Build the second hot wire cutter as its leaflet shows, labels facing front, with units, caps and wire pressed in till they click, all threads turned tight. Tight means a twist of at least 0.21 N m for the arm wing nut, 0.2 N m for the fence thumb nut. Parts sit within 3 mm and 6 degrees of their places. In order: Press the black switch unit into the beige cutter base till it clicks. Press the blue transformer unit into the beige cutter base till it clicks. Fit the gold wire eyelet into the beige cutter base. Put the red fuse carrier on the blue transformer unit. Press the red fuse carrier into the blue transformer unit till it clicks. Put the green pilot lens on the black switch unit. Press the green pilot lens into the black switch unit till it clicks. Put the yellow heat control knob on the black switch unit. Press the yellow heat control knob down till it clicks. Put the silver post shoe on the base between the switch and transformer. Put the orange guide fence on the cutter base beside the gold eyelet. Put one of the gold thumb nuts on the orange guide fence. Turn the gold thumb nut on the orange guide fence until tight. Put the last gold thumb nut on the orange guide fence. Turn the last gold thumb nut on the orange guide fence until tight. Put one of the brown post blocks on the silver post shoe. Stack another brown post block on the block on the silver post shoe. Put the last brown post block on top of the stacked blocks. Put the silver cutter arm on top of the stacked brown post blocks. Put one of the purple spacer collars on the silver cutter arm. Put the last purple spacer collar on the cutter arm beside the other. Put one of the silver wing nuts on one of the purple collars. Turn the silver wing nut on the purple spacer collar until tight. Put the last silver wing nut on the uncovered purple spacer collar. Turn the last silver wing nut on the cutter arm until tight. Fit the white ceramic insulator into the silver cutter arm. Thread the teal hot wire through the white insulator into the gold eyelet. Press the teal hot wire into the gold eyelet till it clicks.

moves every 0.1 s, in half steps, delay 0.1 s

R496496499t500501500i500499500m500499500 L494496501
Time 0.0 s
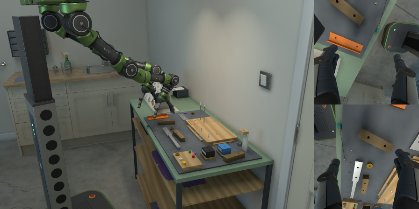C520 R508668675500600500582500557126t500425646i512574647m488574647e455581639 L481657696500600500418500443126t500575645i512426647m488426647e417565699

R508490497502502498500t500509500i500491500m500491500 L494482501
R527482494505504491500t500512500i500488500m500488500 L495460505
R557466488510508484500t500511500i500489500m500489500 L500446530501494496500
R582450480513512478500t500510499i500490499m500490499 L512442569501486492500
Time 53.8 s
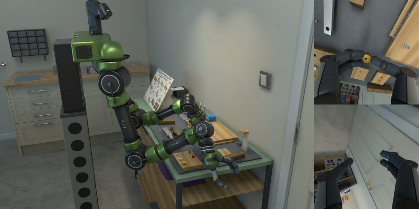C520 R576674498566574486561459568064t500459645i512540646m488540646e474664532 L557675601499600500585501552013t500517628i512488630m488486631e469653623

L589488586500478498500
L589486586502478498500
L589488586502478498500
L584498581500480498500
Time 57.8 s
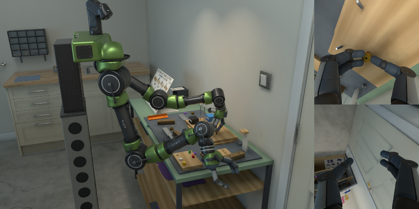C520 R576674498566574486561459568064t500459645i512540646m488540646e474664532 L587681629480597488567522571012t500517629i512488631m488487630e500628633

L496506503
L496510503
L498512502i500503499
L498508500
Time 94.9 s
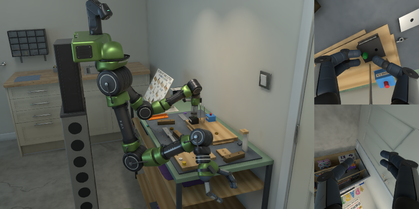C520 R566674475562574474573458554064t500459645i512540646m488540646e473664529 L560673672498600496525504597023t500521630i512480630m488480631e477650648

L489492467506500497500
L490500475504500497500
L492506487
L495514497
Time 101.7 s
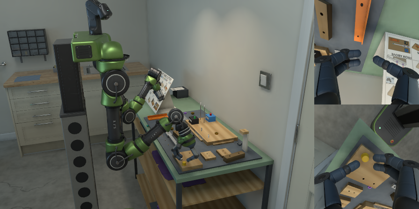C520 R530681546489599506413488548027t500477630i512521631m488521631e448666535 L502659723526596509460502592024t500522630i512480630m488480631e445662660

R498526498
R498516498
hold
hold
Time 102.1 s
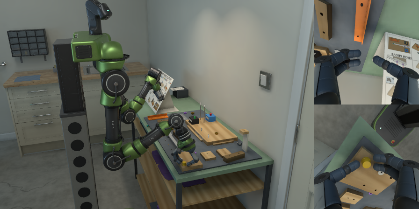C520 R530686546489599506413488548027t500478629i512521631m488521631e445666534 L502659723526596509460502592024t500522630i512480630m488480631e445662660

hold
Rt500504501i500495500m500495500
hold
Ri500495500m500495500
Rt500505500i500495500m500495500
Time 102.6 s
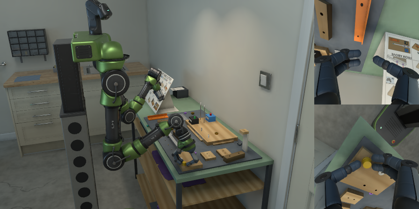C520 R530686546490599505413488548020t500480629i512517631m488517631e445666534 L502659723526596509460502592024t500522630i512480630m488480631e445662660

Rt500505500i500495500m500495500
Rt500505500i500495500m500495500
Rt500499500i500495500m500499500
Ri500495500
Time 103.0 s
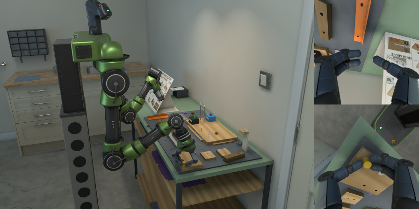C520 R530686546490599506413488548012t500484630i512512631m488514631e445666534 L502659723526596509460502592024t500522630i512480630m488480631e445662660

Rt500501500i500499500m500499499
Rt500503499i500499499m500497499
Rt500505498
Ri500498498m500497498
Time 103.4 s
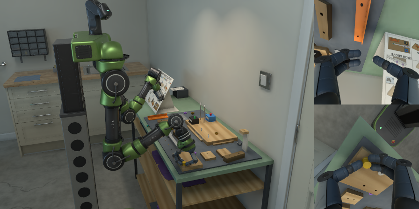C520 R530686546489599506413488548012t500484629i512511631m488514631e445666534 L502659723526596509460502592024t500522630i512480630m488480631e445662660

hold
Rt500503499
hold
hold
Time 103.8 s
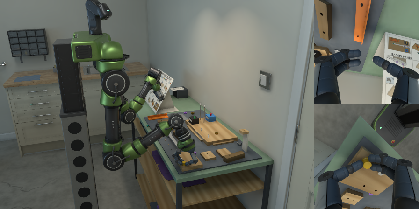C520 R530686546489599506413488548011t500484629i512511631m488514631e445666534 L502659723526596509460502592024t500522630i512480630m488480631e445662660

R498492500
R498484500
R498478498
R500476498
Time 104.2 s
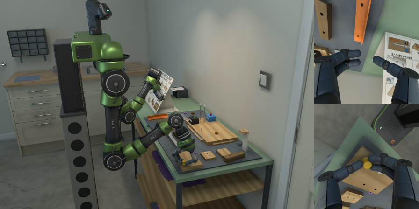C520 R530685546489599506413488548011t500484629i512511631m488514631e445666534 L502659723526596509460502592024t500522630i512480630m488480631e445662660

R502470502
R511468508
R539478535500494500500
R569492561500490500500
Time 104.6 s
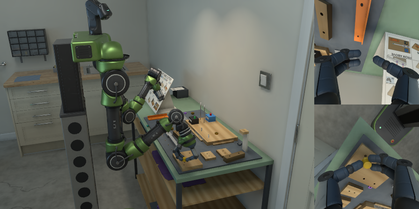C520 R531680547490599506413488548011t500485629i512511631m488514631e449666535 L502659723526596509460502592024t500522630i512480630m488480631e445662660

R589498584500486500500
R594498594502486500500
R589494600502486500500
R583490603502488500500
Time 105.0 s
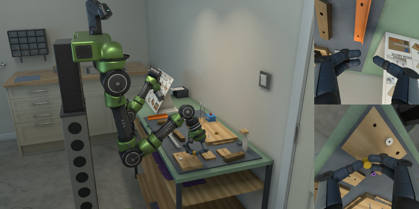C520 R546679561488599505410488541011t500485629i512511631m488514631e464666540 L502659723526596509460502592024t500522630i512480630m488480631e445662660

R576484608502488500500
R570478611502488500500
R563474614502486498500
R557470617502486498500
